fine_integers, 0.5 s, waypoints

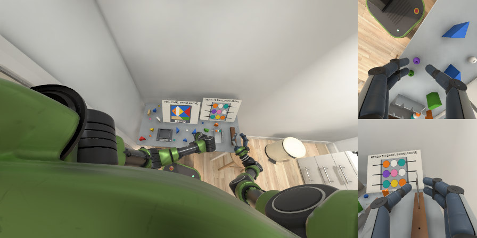R 502 -315 100, 97 26 2, 26 -97 -1, 22, tips 0 -20 145, 12 19 146, -12 19 147. L 365 -41 45, 1 0 -100, 71 71 1, 33, tips 0 26 146, 12 -25 147, -12 -24 147. Base. Camera 92 18 957, 41 14 -90, 32 -95 0
50174,-31549,10039,-20597,-2563,-20958,2241,0,-2017,14526,1151,1940,14620,-1152,1929,14708,36525,-4063,4504,12032,28956,98,3258,0,2556,14600,1152,-2453,14708,-1151,-2369,14699,0,0,0

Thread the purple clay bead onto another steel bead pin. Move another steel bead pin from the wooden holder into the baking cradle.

51167,-31275,10035,-20601,-2406,-20926,2251,0,-2024,14522,1152,1949,14615,-1151,1939,14703,36500,-4024,4510,12030,28954,95,3295,0,2561,14597,1151,-2460,14703,-1151,-2455,14694,2,0,1
